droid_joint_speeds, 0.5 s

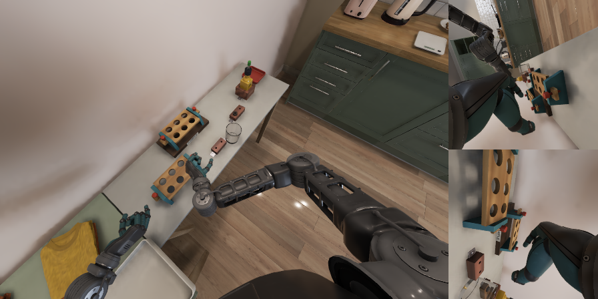R joints 44 21 -90 109 -27 -93 18, 485 -32 1038, 65 -64 -41, 71 71 1, 41, tips 15 8 124, 15 85 125, 6 44 74, -10 40 66. L joints 3 95 -63 133 -98 -30 78, 369 277 1038, 91 0 -40, 0 100 -1, 41, tips 15 -8 124, 15 -86 126, 6 -44 74, -10 -40 66. Torso joints 512. Base. Camera 216 -23 1655, 40 -16 -90, -38 -92 0

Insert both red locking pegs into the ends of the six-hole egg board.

done
